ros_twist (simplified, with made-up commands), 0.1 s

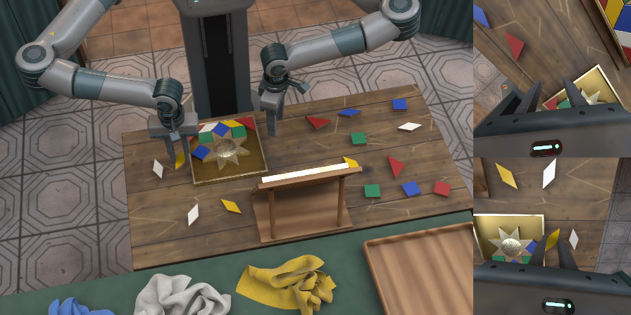R 553 -193 68, 1 0 -100, -14 -99 0, 28. L 487 97 61, 1 0 -100, 86 -51 1, 57. Base. Camera 1609 -151 1471, -59 7 -81, 18 98 -5

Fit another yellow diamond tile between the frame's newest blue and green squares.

right_twist: {linear: {x: -0.135, y: 0.082, z: -0.025}, angular: {x: -0.04, y: 0.04, z: 0.24}}
right_gripper: {position: 0.024}
left_twist: {linear: {x: -0.025, y: 0.219, z: -0.026}, angular: {x: 0.00, y: 0.00, z: 0.21}}
left_gripper: {position: 0.057}
cmd_vel: {linear: {x: 0.000, y: 0.000}, angular: {z: 0.00}}
